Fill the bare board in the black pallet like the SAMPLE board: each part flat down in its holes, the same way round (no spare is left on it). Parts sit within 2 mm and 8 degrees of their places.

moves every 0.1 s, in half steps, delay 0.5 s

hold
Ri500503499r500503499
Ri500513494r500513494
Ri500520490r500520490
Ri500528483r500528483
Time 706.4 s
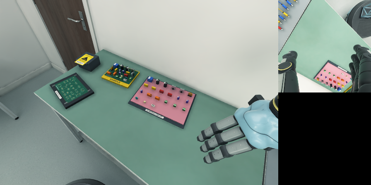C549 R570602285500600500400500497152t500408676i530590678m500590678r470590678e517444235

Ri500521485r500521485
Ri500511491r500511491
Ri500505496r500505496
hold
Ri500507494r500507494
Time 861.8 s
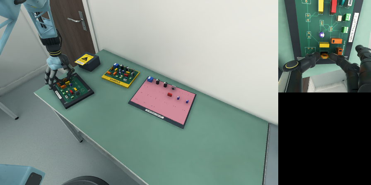C549 R380659417492599492426489434025t500475676i530595676m500522678r470597676e429512351

R624498474500564500500i500505496
R641500471498572501500i500504497r500504497
R644500468498576501500r500505496
R645500470499578498500r500503497
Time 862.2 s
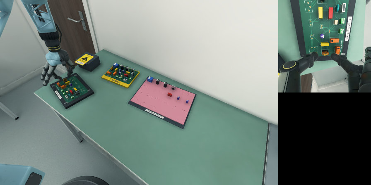C549 R384651416491599494421489440035t500469676i530618663m500528678r470615665e430506346

R644500468499576498500
R644498468499576498500r500501499
R644500468499576498500r500504496
R642500470500576500500r500504496
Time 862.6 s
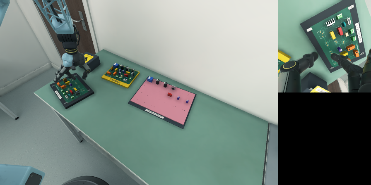C549 R411650411489599498402489486036t500469676i530623659m500528678r470622659e439498337

R642500470500576500500
R645500470499576498500r500504496
R642500470499574498500r500503497
R641500471499574498500
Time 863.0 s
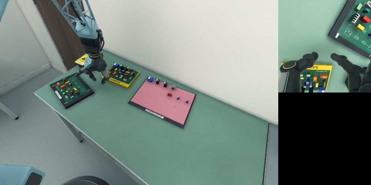C549 R443650404490599504411489544036t500469676i530625657m500528678r470622660e448493328

R644500468499576498500
R642500470499576498500
R641500471499576498500r500503497
R642500472499576498500
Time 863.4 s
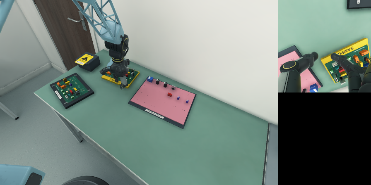C549 R475650397494599509450489586036t500469676i530625657m500528678r470622660e455492322

R643502471499576498500
R642500470501574497500r500503497
R639500472501572497500
R631502474499570498500
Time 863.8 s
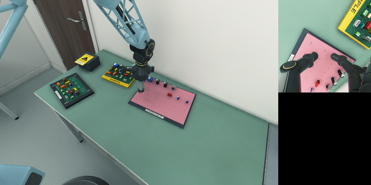C549 R506650391499600510507490599036t500469676i530625657m500528678r470621660e461495321

R602506481499554498500r500503497
R570510486501536497500
R535508492501520497500r500503497
R511508498r500507494
